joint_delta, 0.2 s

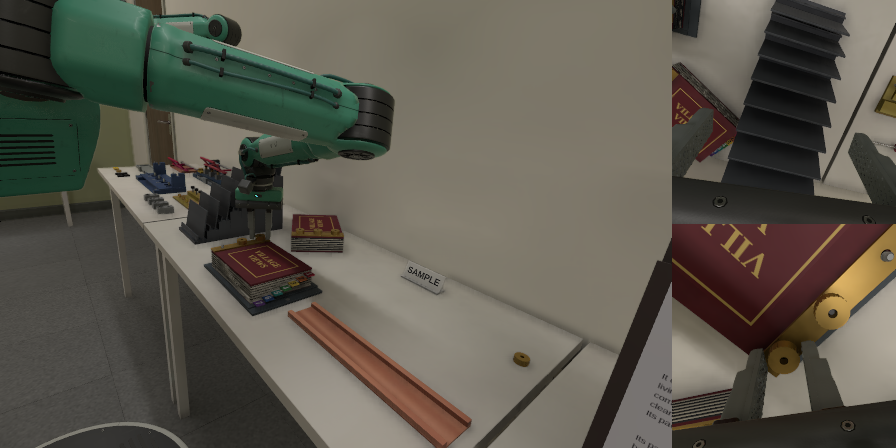R joints 79 24 -103 106 -105 77 -142, 493 -41 76, 0 0 -100, -73 68 0, 29. L joints 112 44 -99 108 107 -92 62, 543 199 363, 0 0 -100, 0 100 0, 110. Torso joints 689. Base. Camera 7 -773 395, 69 66 -31, 70 -71 6

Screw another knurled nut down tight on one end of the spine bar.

R499500500501499500501471 B500500500
